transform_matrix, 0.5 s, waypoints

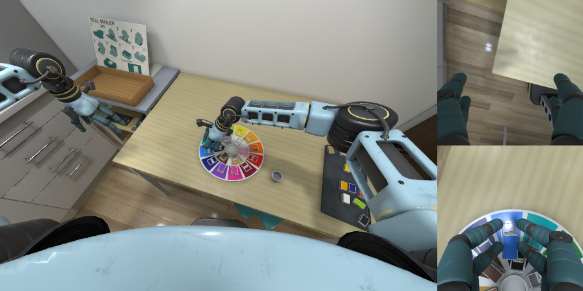R 462 67 72, -2 42 -91, 100 3 -1, 17, tips 19 -17 131, 19 16 131, -19 17 131, -19 -18 131. L 439 445 195, 0 0 -100, 0 -100 0, 112, tips 19 66 131, 19 -66 131, -19 -66 131, -19 66 131. Base. Camera 122 6 610, 52 3 -85, 5 -100 0
right matrix: -0.023 1.000 -0.018 0.462 0.908 0.028 0.417 0.067 0.417 -0.007 -0.909 0.072; gripper: 0.017; thumb: 0.019 -0.017 0.131; index: 0.019 0.016 0.131; middle: -0.019 0.017 0.131; ring: -0.019 -0.018 0.131
left matrix: 1.000 0.000 -0.002 0.439 0.000 -1.000 0.000 0.445 -0.002 0.000 -1.000 0.195; gripper: 0.112; thumb: 0.019 0.066 0.131; index: 0.019 -0.066 0.131; middle: -0.019 -0.066 0.131; ring: -0.019 0.066 0.131
base: 0.000 0.000 0.000

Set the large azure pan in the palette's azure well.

right matrix: -0.113 0.992 -0.051 0.456 0.902 0.124 0.413 0.083 0.416 0.001 -0.909 0.057; index: 0.019 0.017 0.131; middle: -0.019 0.011 0.128; ring: -0.019 -0.011 0.129
left matrix: 1.000 0.000 -0.002 0.439 0.000 -1.000 0.000 0.444 -0.002 0.000 -1.000 0.195
